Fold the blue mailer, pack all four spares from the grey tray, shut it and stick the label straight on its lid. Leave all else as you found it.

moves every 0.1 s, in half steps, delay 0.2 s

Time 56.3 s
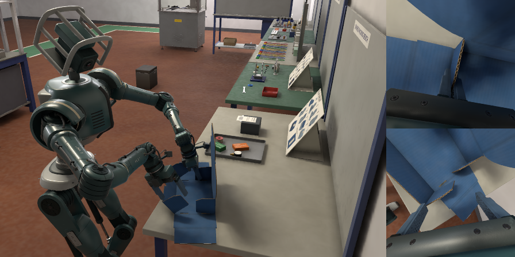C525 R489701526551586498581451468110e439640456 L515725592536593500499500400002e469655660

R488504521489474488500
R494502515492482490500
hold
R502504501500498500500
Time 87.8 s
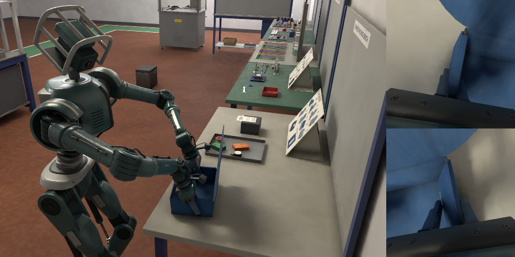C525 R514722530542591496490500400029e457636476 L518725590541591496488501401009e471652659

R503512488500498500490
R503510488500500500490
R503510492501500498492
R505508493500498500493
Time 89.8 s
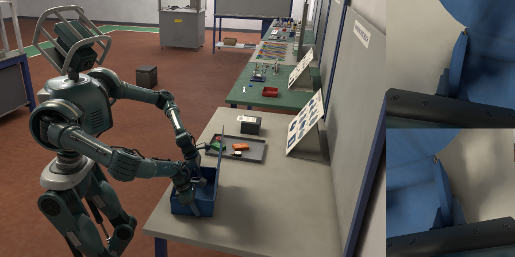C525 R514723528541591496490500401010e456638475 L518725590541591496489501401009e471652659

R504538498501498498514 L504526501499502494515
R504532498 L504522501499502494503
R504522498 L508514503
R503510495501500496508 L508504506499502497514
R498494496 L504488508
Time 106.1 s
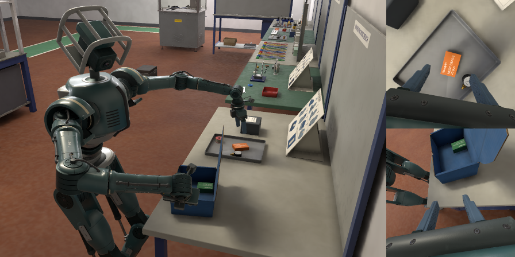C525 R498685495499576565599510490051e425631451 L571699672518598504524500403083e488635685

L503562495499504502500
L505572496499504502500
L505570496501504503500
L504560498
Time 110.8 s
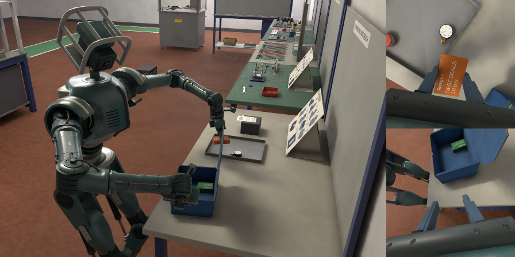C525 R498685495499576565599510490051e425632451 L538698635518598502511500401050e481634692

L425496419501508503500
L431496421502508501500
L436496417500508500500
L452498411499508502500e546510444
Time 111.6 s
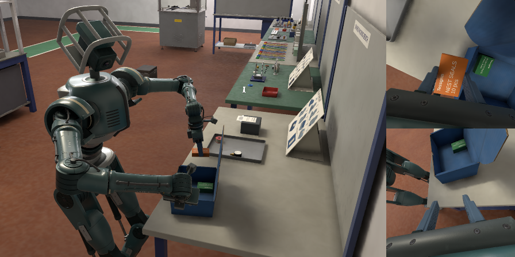C525 R498685495499576565599510490051e425631451 L515697597517598500499500400050e497639672

L507506391497510501500e535512400
L504510391497508501500e527512397
L503514393498506499500e519512399
L499522395e510516398
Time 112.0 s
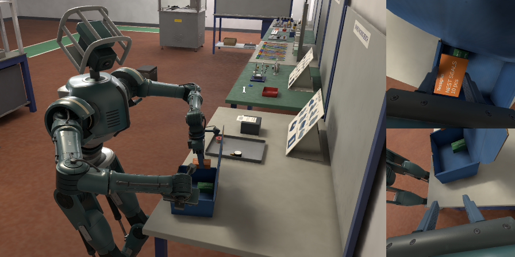C525 R498685495499576565599510490051e425631451 L517699574517599499492500400050e505641650

L496532396498502499500e501520399
L496544410e493524411
L497556427e488528426
L500568454
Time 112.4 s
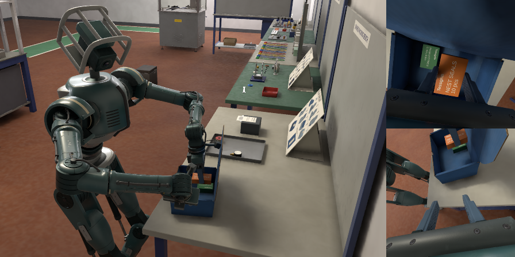C525 R498685495499576565599510490051e425631451 L516705552517599499490500400050e505645628

L502578480
L503570495
L502554501
L502536501500500500500
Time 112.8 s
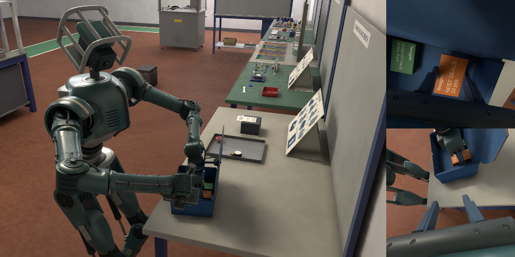C525 R498685495499576565599510490051e425631451 L516720546517598498490500400050e502653621

L501522503500500500516
L502510501
hold
L500500500
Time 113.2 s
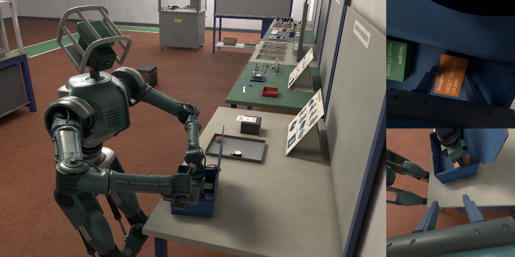C525 R498685495499576565599510490051e425631451 L517726546517598498490500400064e501656621

hold
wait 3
L497482501
L496460502
L495436511e517464514
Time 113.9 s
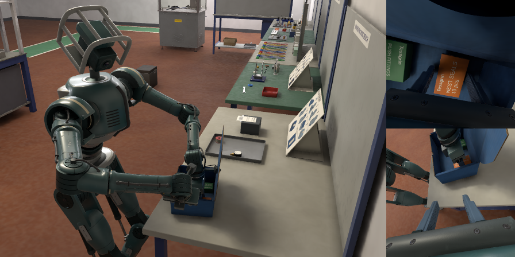C525 R498685495499576565599510490051e425631451 L516725546517598498490500400066e501655621

L493422524
L493418542
L493426556
L495446553
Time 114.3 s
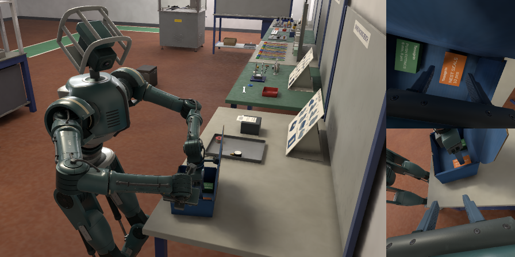C525 R498685495499576565599510490051e425631451 L515711550518598498490499400066e505647627

L497464539
L498480538
L500492546
L501496569
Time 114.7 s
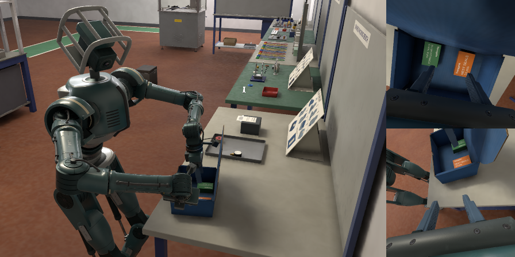C525 R498685495499576565599510490051e425631451 L514700560518598498490499400066e506644637

L502494593e488486591
L501494605e480484600
L501494608e470484603
L500494609e461484607
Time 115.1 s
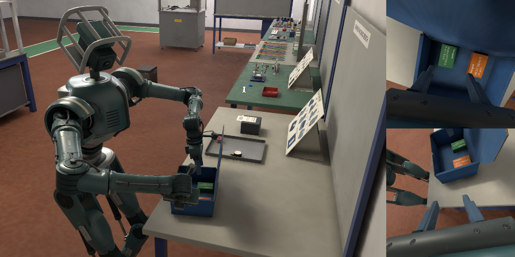C525 R498685495499576565599510490051e425631451 L514699576518598498490499400066e503641655

L501492608e454482599
L505492605e446480596
L509494608
L518498605
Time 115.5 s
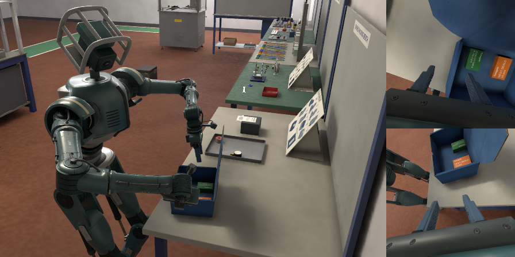C525 R498685495499576565599510490051e425631451 L514697599517598498490499400066e493638677

L528502604503500499500
L535502604
L536502600
L537502601
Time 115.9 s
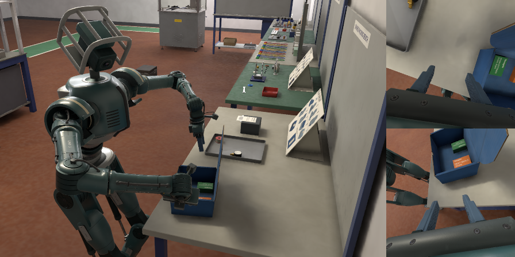C525 R498685495499576565599510490051e425631451 L519697622517598498490500401066e479634693

L537504601
L539504602
L537502601
L536502603
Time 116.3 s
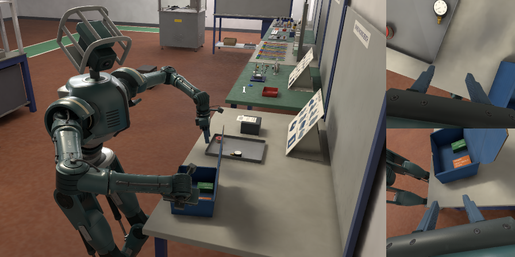C525 R498685495499576565599510490051e425631451 L527698643517599498490500400066e468631701

L537504601
L538504604
L537502601500500500507
L537502598
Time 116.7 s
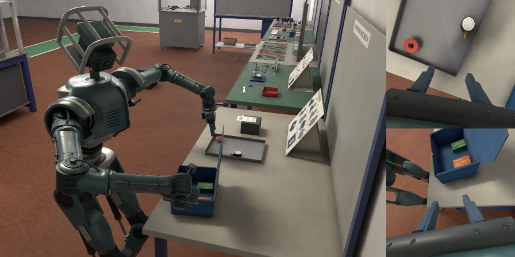C525 R498685495499576565599510490051e425631451 L535698665517599498490500400066e462629704

L536502593501500498500
L527502574
L518502551
L509502526
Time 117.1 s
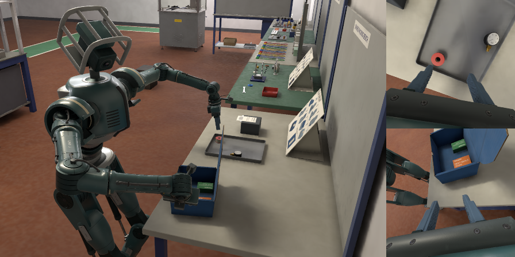C525 R498685495499576565599510490051e425631451 L542699686517599498490500400073e461629704

hold
hold
L500522500
L500548500
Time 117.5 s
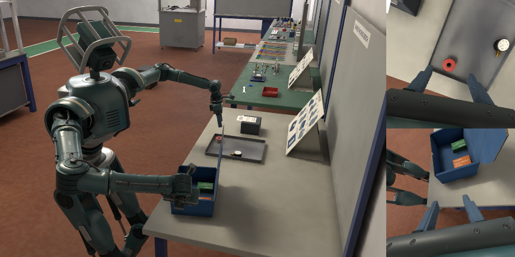C525 R498685495499576565599510490051e425631451 L544699691517598498490500401073e462629704

L500576500
L500588500e524510490
L498582499e523514487
L500562500
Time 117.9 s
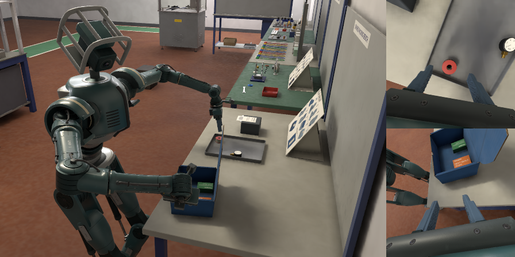C525 R498685495499576565599510490051e425631451 L544711691517599498490500400073e465632702

L497550501
L502532501
L500516500
hold
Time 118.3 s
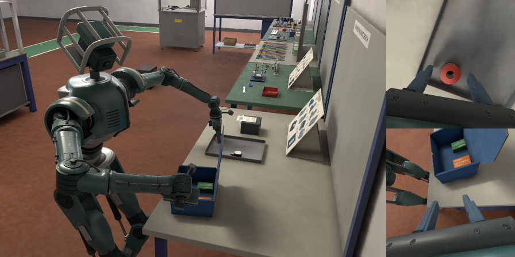C525 R498685495499576565599510490051e425631451 L543724691517599498490500401073e468635700

hold
L500498500500500500460
L502500501500500500460
L502500501500500500460
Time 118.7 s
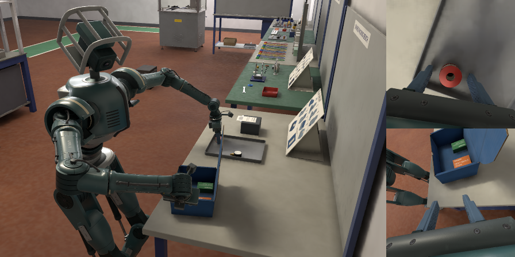C525 R498685495499576565599510490051e425631451 L543725691517598498490500401073e468635700

L500500500500500500460
L499500497500500500460
L500500500500500500460
L500500500500500500490
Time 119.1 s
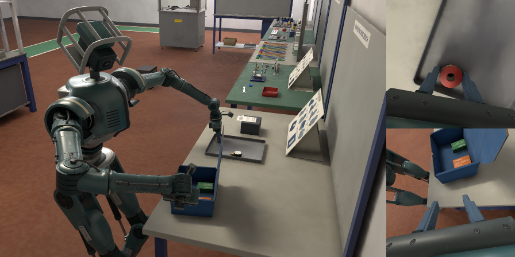C525 R498685495499576565599510490051e425631451 L543725691517598498490500401041e469635700

L500500500500500500490
L500498500500500500490
L500488500
L500474500
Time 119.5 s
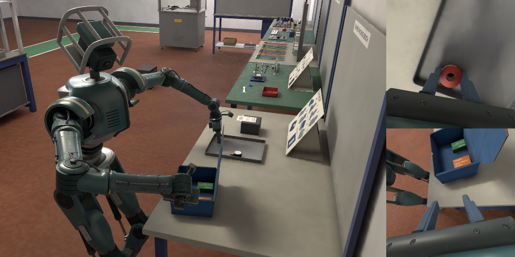C525 R498685495499576565599510490051e425631451 L543725691517598498490500401040e469635700

L500456500
L500444500
L500442500
L500452500
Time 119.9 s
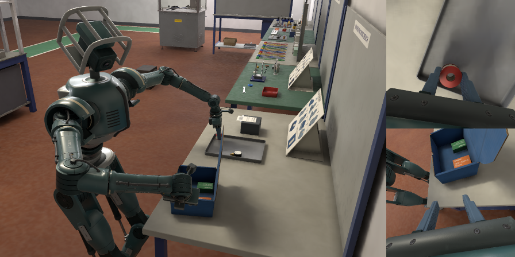C525 R498685495499576565599510490051e425631451 L544717691517598499490500400040e466632702

L500474500
hold
hold
hold
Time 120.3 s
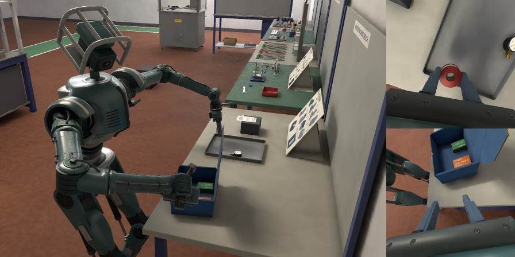C525 R498685495499576565599510490051e425631451 L544710691517598498490500400040e464631703

L495484489
L491468474
L482456452
L474454431
L467466414
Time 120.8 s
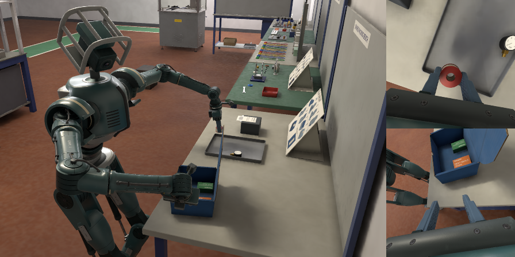C525 R498685495499576565599510490051e425631451 L542706687517598499490500400040e462629704

L466482401
L464492397
L462496396
L462496396
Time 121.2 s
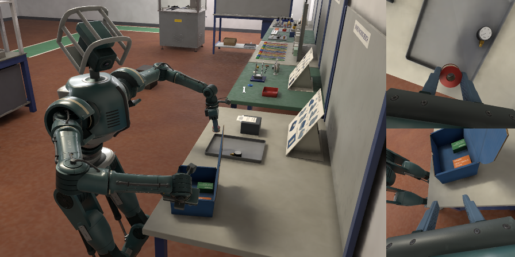C525 R498685495499576565599510490051e425631451 L535699668518598499490501400040e462629704

L464496397
L464496397499500502500e543508476
L461496394e549508471
L461494394e554512464
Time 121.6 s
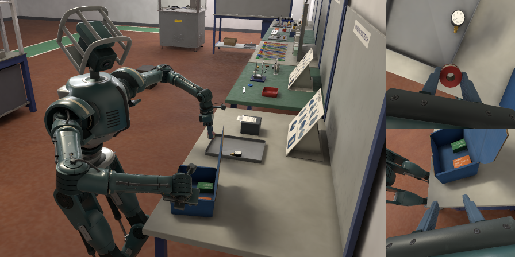C525 R498685495499576565599510490051e425631451 L527698646518598499490500400040e469631700

L462494396e559514456
L462496396
L462496396
L460498395
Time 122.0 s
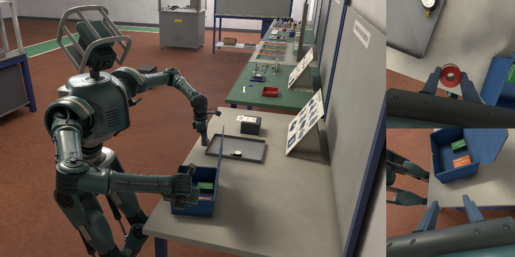C525 R498685495499576565599510490051e425632451 L519697623517598499490500400040e482634691

L459500397
L458502398
L456504397e554518404
L456504397e547516399
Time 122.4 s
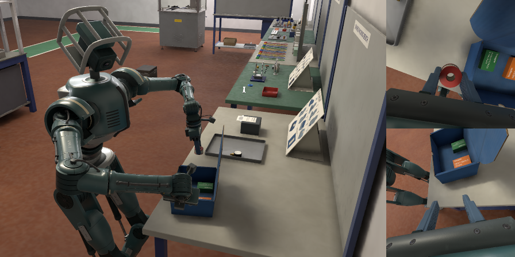C525 R498685495499576565599510490051e425631451 L511697601517598499490500400040e495639674

L459504397e539520393
L461510398499500502500e530520392
L466514397
L478522395
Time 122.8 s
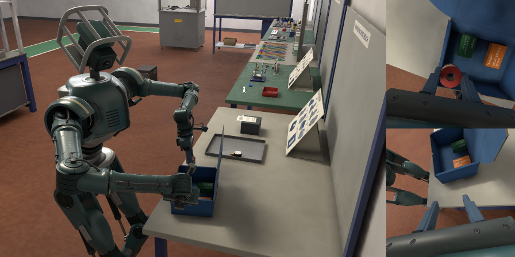C525 R498685495499576565599510490051e425631451 L502698579517598499490500400040e504643651

L485532398
L493544408
L497554423
L501570450e486528454
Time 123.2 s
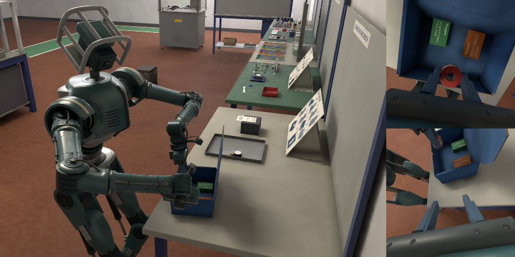C525 R498685495499576565599510490051e425631451 L498704557517599499490501400040e505648629

L503580475
L505572493
L502556501
L501536503
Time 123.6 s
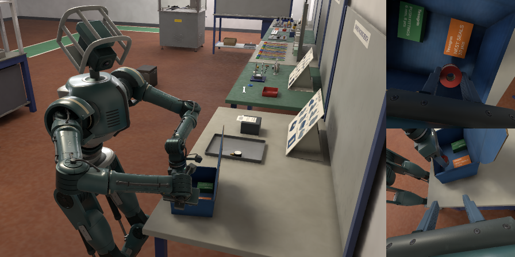C525 R498685495499576565599510490051e425631451 L498718548517599499490500400040e501655622

L502522501500500500516
hold
L500502500
hold
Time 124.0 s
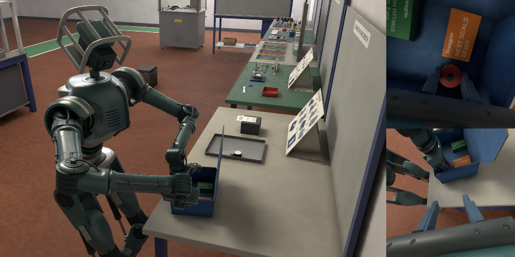C525 R498685495499576565599510490051e425631451 L498725548517598498490500400046e500658622

hold
hold
L499482502
L496460502
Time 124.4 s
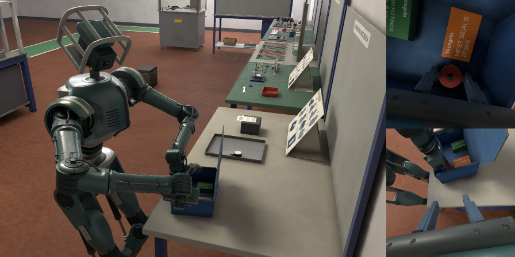C525 R498685495499576565599510490051e425631451 L498725548517598498490500400056e500658622

L495436511
L491422523e519460522
L493420542e522454539
L494428554
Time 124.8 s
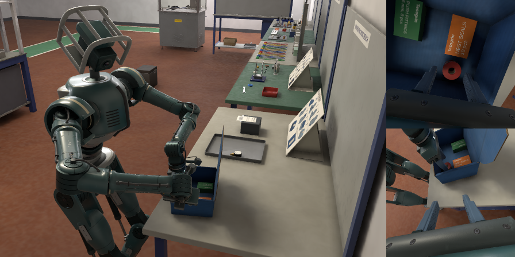C525 R498685495499576565599510490051e425631451 L497713550517598498490500400056e503652625

L497444554
L498462542
L504482537500506500500
L514492543500514500500
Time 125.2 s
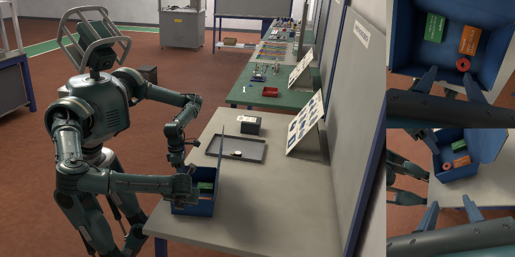C525 R498685495499576565599510490051e425631451 L496701561517598498490500400056e505646635

L528496565500522500500
L535494587500528500500
L540492600503534499500
L539490602503534499500e466468620
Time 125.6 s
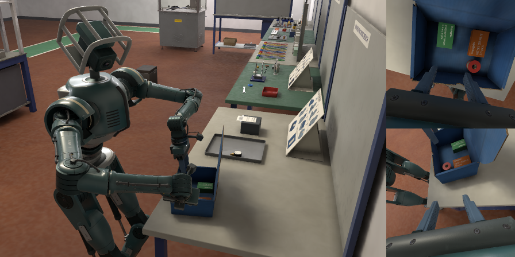C525 R498685495499576565599510490051e425631451 L501699574517598495475499403056e504643651

L541490603500534500500e454466616
L541492603500534500500e444470610
L546494599501530498500
L551494596501524498500
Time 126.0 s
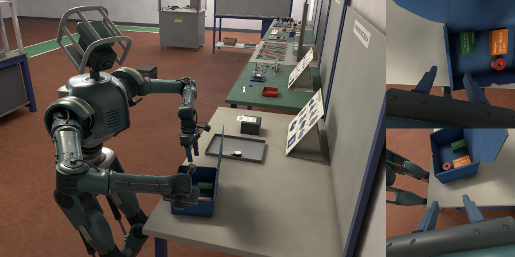C525 R498685495499576565599510490051e425631451 L509697596515598491452499412056e494637676

L559498591502514501500
L567500587502506501500
L570500582500504500500
L568500578501506498500
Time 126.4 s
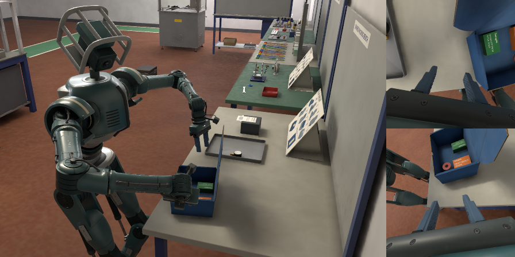C525 R498685495499576565599510490051e425631451 L521697616514599490442499419056e483633690

L559500562501514498500
L552502548501524498505
L548502536501534498500
L543502529500538500500
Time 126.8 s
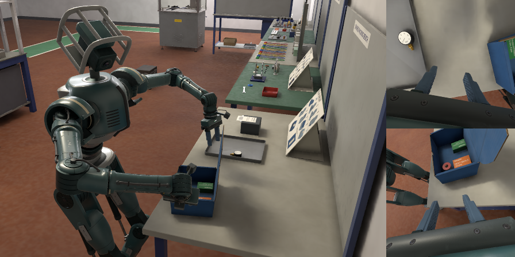C525 R498685495499576565599510490051e425631451 L534697630513598488433500425062e479632693

L542502527500538500500
L542504527501538498504e511498491
L540504527501538498500e516494487
L541502526501538498500e519500484
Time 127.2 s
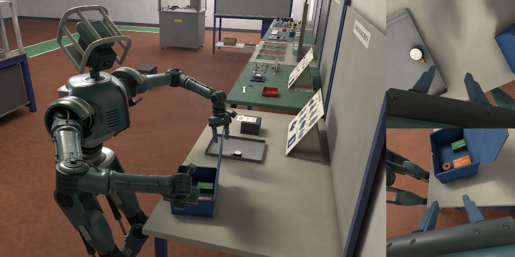C525 R498685495499576565599510490051e425631451 L544698636509598485415499447065e481633692

L542502527501540498500
L541504528501540498500
L541504528500538500500
L541504528500538500506
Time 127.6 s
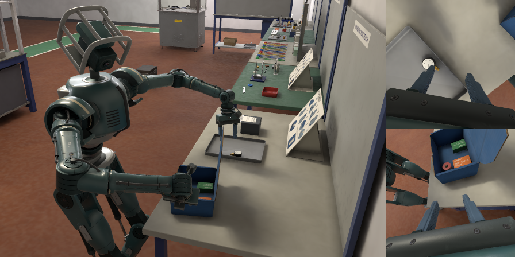C525 R498685495499576565599510490051e425631451 L552698642505598483404500473065e485633688

L542504527501538498500
L539504524501536498500
L530502520501528498500
L520502514501520498500
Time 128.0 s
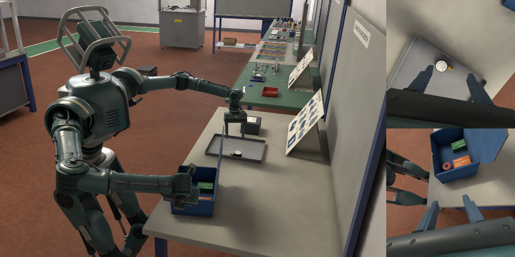C525 R498685495499576565599510490051e425631451 L561699648499598482400500501071e491635681

L510500507
hold
L502500501500500500500
hold
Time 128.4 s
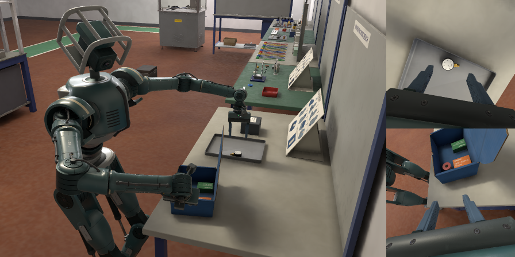C525 R498685495499576565599510490051e425631451 L564699650498598483400500510071e493635679

hold
L498518499500500500506
L496538499500498500512
L496560499
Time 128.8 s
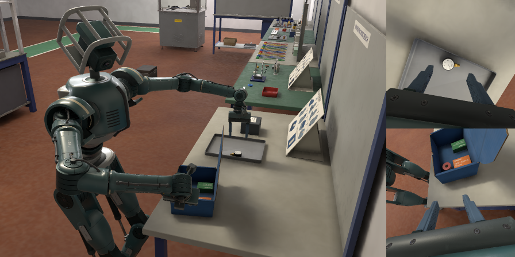C525 R498685495499576565599510490051e425631451 L564700650498598482400500510072e493636678

L497572501500496500500
L496572499e500522490
L497560501
L500550500
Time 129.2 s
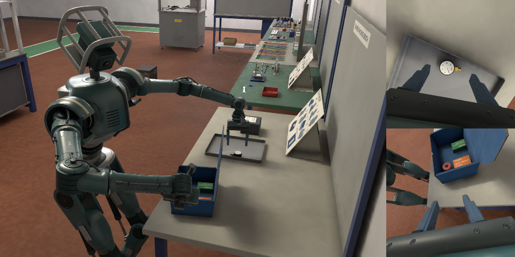C525 R498685495499576565599510490051e425631451 L563714650498598482400500508083e493641676

L500544500
L498534499
L500522500
L500512500
